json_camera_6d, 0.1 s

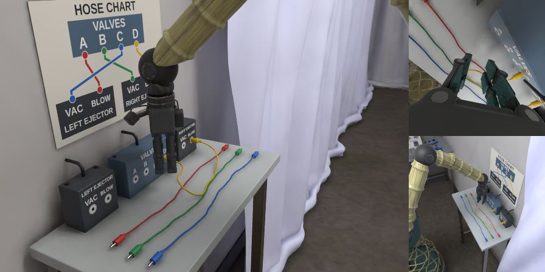R -94 64 865, 3 93 38, -11 -37 92, 32. Camera 1384, -2 -92 -38
{"arm": {"position": [-0.094, 0.064, 0.865], "rotation": [-0.994, 0.065, -0.088, -0.106, -0.372, 0.922], "gripper": 0.032}}

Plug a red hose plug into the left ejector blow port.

{"arm": {"position": [-0.105, 0.074, 0.839], "rotation": [-0.964, 0.120, -0.236, -0.264, -0.354, 0.897], "gripper": 0.032}}
